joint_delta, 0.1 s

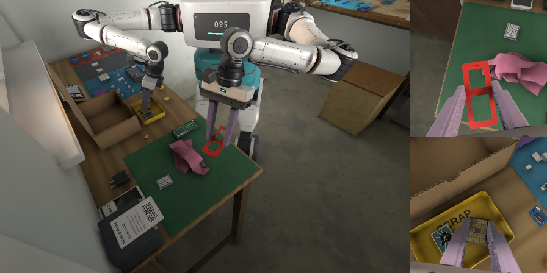R joints 104 56 -112 140 -100 103 164, 309 -312 21, 8 -43 -90, -99 -17 0, 30. L joints 87 24 -70 94 -106 95 46, 544 62 128, 32 -12 -94, -34 -94 0, 47. Torso joints 217. Base. Camera 934 148 584, -64 -20 -74, -23 97 -7

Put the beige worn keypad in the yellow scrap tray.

R497501498499496498500515 L500500500500500500500492 B500500500
